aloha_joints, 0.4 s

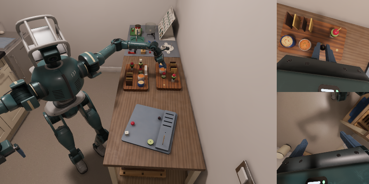R joints 145 87 -122 115 102 -109 29, 333 -417 233, 0 0 -100, 0 100 0, 110. L joints 94 112 -89 81 -99 65 13, 275 768 153, 36 35 -87, 69 -73 -1, 18. Torso joints 394. Base. Camera 976 -233 1011, -51 50 -70, 70 72 0
[1.638, 1.949, -1.558, 1.407, -1.730, 1.131, 0.234, 0.16, 2.525, 1.521, -2.136, 2.010, 1.781, -1.902, 0.511, 1.00, 0.394, 0.000, 0.000, 0.000]

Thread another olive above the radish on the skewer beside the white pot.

[1.624, 1.949, -1.676, 1.405, -1.712, 1.004, 0.253, 0.15, 2.528, 1.518, -2.133, 2.006, 1.786, -1.907, 0.511, 1.00, 0.392, 0.000, 0.000, 0.000]
